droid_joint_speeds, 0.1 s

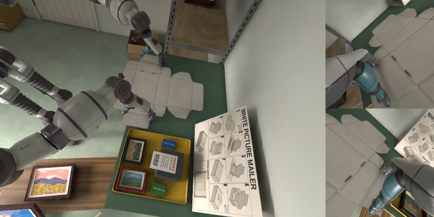R joints 86 44 -76 105 47 -76 55, 725 -140 882, -16 -7 -98, 98 10 -17, 119, tips 21 -14 152, 30 130 153, 6 130 155. L joints 69 52 -52 105 47 -76 36, 728 277 882, -15 6 -99, -98 11 16, 119, tips 21 14 152, 30 -130 154, 7 -130 154. Torso joints 480. Base. Camera 818 -557 1692, 4 51 -86, 98 14 12

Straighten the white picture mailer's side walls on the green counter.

[0.10, 0.04, 0.08, 0.12, 0.12, -0.16, -0.01, 0.00, 0.000, 0.000, 0.000, 0.000, 0.000, 0.000, 0.000, 0.000, 0.000, 0.11, 0.03, 0.07, 0.13, 0.11, -0.19, 0.02, 0.00, 0.000, 0.000, 0.000, 0.000, 0.000, 0.000, -0.011, 0.001, -0.001, 0.001, 0.000, 0.000, 0.00]
